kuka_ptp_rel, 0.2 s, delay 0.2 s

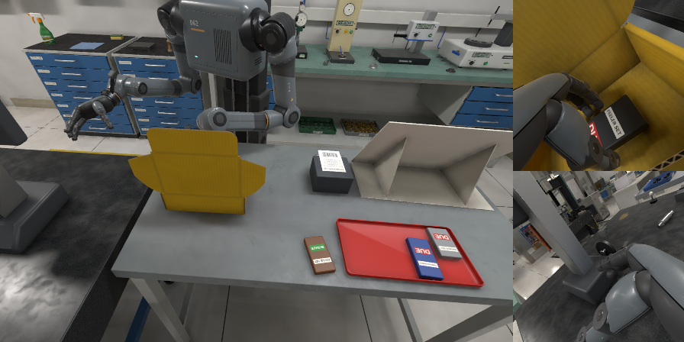R joints -18 7 -9 130 7 -40 74, 539 -205 160, 62 68 -39, 74 -67 -1, 96, tips 17 -13 122, 29 104 124, 6 107 125, -18 107 122. L joints -9 14 -28 120 -21 -83 53, 467 198 25, 1 0 -100, -90 -43 -1, 63, tips 17 -7 124, 27 -86 125, 6 -86 125, -16 -86 121. Torso joints 716. Base. Camera 871 578 584, -67 -34 -66, -48 88 3

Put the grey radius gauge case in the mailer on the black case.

R: PTP_REL {A1 0.01, A2 -0.04, A3 -0.04, A4 0.01, A5 -0.07, A6 -0.03, A7 0.01}
L: PTP_REL {A1 2.41, A2 -1.08, A3 1.95, A4 4.88, A5 1.28, A6 -7.44, A7 -3.23}
L: GRIP(62.7)
